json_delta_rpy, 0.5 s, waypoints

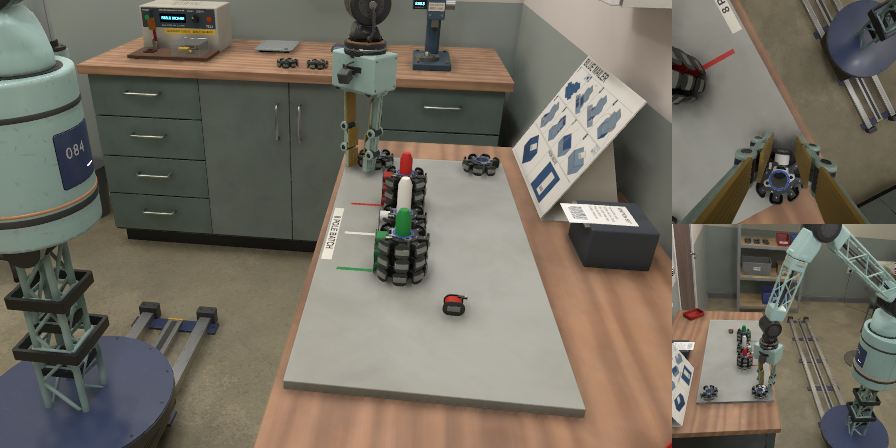R 711 188 893, -1 -1 -100, -81 59 1, 40. Base. Camera 807 -1071 1384, -10 88 -46, 99 12 1

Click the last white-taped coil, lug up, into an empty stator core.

{"arm": {"position": {"x": -0.7, "y": -1.2, "z": 18.7}, "rotation": {"roll": 0.1, "pitch": -0.5, "yaw": 0.5}}}
